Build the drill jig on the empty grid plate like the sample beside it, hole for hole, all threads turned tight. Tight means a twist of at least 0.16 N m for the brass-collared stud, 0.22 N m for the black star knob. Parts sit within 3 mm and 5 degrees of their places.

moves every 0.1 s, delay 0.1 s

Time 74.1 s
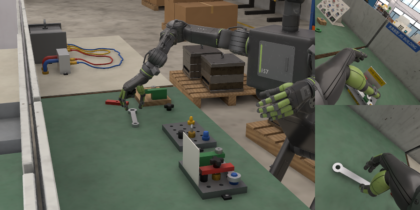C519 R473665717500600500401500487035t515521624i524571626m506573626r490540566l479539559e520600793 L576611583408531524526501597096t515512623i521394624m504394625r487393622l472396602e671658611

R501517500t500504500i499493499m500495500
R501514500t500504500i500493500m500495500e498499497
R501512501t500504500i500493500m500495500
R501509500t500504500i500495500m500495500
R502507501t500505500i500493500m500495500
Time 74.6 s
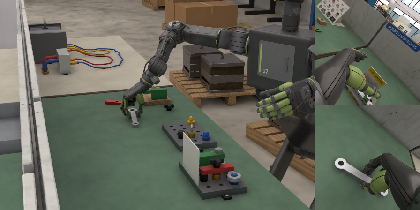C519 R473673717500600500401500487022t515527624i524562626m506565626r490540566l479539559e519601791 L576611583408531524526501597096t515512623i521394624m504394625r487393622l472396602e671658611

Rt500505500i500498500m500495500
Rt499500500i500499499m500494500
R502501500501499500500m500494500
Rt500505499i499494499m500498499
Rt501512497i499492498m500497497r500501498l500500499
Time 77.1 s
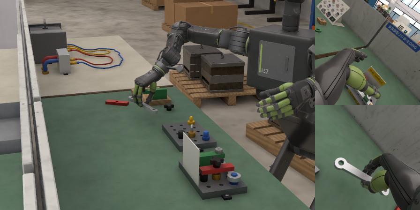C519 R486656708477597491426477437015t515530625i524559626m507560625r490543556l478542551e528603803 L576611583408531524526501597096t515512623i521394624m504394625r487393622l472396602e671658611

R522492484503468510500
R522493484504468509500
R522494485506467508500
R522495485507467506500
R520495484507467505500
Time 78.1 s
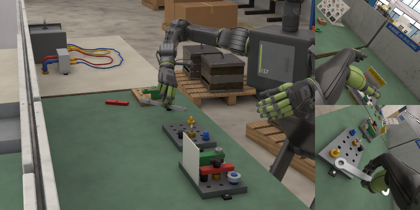C519 R508651692473594480538491408015t515530625i524559626m507560625r490543556l478542551e522598796 L576611583408531524526501597096t515512623i521394624m504394625r487393622l472396602e671658611

R522498484508467505500
R521498485508467504500t503517495i499490497m499493497
R521498484508467503500e482488462
R521499484508467502500e483488458
R521499484509467501500e484490453
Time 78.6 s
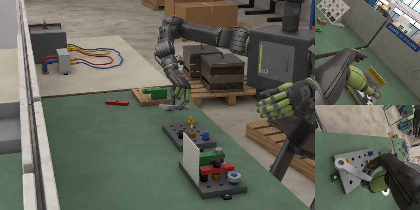C519 R520651683479595479584507447015t516530625i525559626m506560625r490543556l478542551e513592777 L576611583408531524526501597096t515512623i521394624m504394625r487393622l472396602e671658611

R520500484510468499500e486492448
R520501484511469498500e489494444
R520502483511468497500e493496441
R520504482512469495500e497500438
R520507482512471493500e501505437
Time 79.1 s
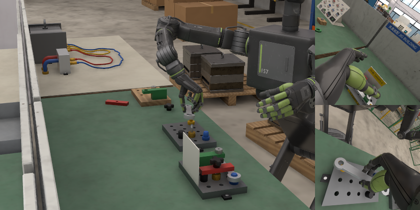C519 R531653675493599490600508505015t516530625i525559626m506560625r490543556l478542551e510590747 L576612583408531524526501597096t515512623i521394624m504394625r487393622l472396602e671658611

R517511485510479494500
R513513490507487496500
R507509497503494498500
hold
R500499502
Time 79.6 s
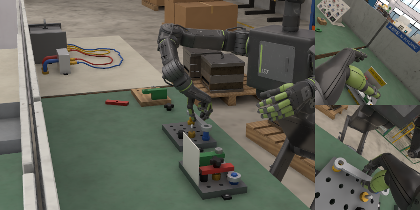C519 R537658670500600501596499528015t516530625i525559626m506560625r490543556l478542551e511594731 L576611583408531524526501597096t515512623i521394624m504394625r487393622l472396602e671658611

hold
hold
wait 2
R499498502
hold
hold
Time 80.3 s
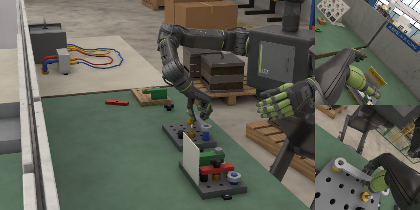C519 R537658670500600500596500528015t516530625i525559626m506560625r490543556l478542551e511594732 L576611583408531524526501597096t515512623i521394624m504394625r487393622l472396602e671658611

R500499501
hold
R501500501
R502502502500501500500
R503504502500502500500
R502505502
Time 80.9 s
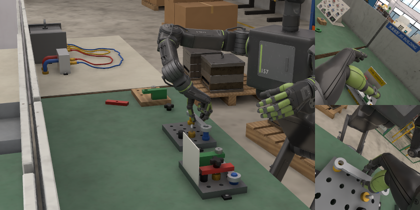C519 R537659671500600501597500526015t516530625i525559626m506560625r490543556l478542551e511594732 L576611583408531524526501597096t515512623i521394624m504394625r487393622l472396602e671658611

R501504501
R500504501
R500503501
Rt503518494i497490496m500494497
hold
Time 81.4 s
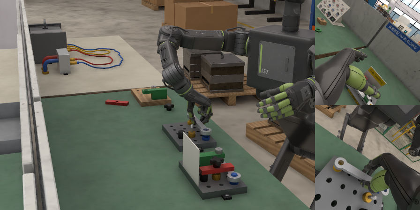C519 R537662671500600501597500526015t516530625i525559626m506560625r490543556l478542551e511596732 L576611583408531524526501597096t515512623i521394624m504394625r487393622l472396602e671658611

hold
hold
R500502501
R500505501
R501507501
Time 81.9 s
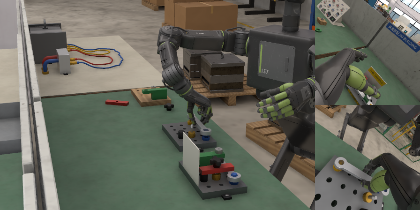C519 R537663671500600500597500526015t516530624i524560626m506561625r490543556l478542551e511596731 L576611583408531524526501597096t515512623i521394624m504394625r487393622l472396602e671658611

R501506501
hold
R500500501
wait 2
Rt502513496i499492497m499495498
R500497501t501504499i500497499m500498499
R500491501t500499500i500501500m500501500
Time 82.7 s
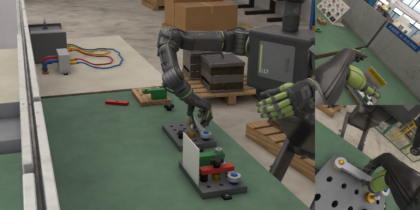C519 R537665670500600500597500526015t516530624i524560626m506561625r490543556l478542551e511598731 L576611583408531524526501597096t515512623i521394624m504394625r487393622l472396602e671658611

R500485502t500497500i499503500m500503500e501489501
R499479507498502502500t500495500i500505500m500505500
R496474515496505504500t500485500i499519499m500516500r500498504l500498504
R492474529491512508500t500485500i500519499m500517500l500499503
R488476541486519511500t500489500i500514500r500498507l501498506
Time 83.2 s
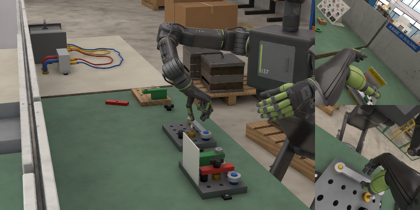C519 R536655674496600496598505520037t515520625i524572626m506572625r490542558l478541552e510590744 L576611583408531524526501597096t515512623i521394624m504394625r487393622l472396602e671658611

R486480550484524511500r500500504l500499503e510493592
R485483553486528508500r500500504l500500503e520504593
R484487555490530504500i500499500r500500502l500500502e529515588
R481490556493532501500r500500502
R480493557496532499500r500500502
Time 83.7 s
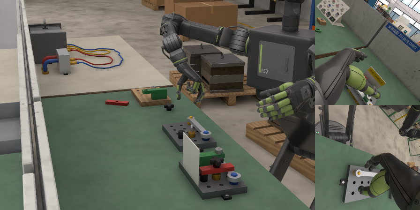C519 R526646700475595480593518469053t515512625i524581626m506581625r490541564l478540557e520594792 L576611583408531524526501597096t515512623i521394624m504394625r487393622l472396602e671658611

R480494558498532498500l501500501
R480496558498532499500r500499501
R480498559498531499500r500499501
R480500559498529499500l500499501e550538530
R480502559497526500500
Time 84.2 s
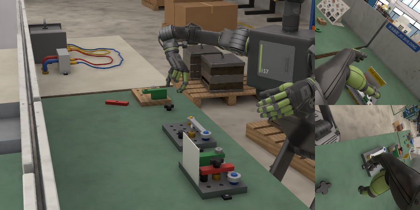C519 R513644731469595491561512422053t515512625i524581626m506581625r490540566l479540559e546614818 L576611583408531524526501597096t515512623i521394624m504394625r487393622l472396602e671658611

R479505559495523501500
R479507558493519502500e547528512
R481509554493514503500e539526506
R484511547494509503500
R488510535496504502500
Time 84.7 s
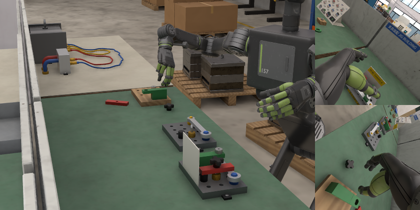C519 R501648761464593491529502404053t515512625i524581626m506581625r490540566l479539559e568628824 L576611583408531524526501597096t515512623i521394624m504394625r487393622l472396602e671658611

R492508523
R496504511
hold
R500499499
hold
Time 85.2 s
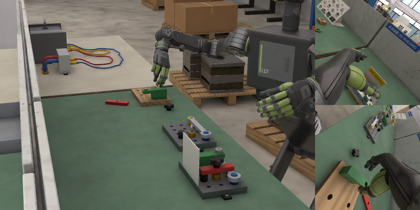C519 R498651770463592489528500404053t515512625i524581626m506581625r490540566l479539559e570629825 L576611583408531524526501597096t515512623i521394624m504394625r487393622l472396602e671658611

hold
hold
hold
R500499498
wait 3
R500507499t500505500i500494500m500495500
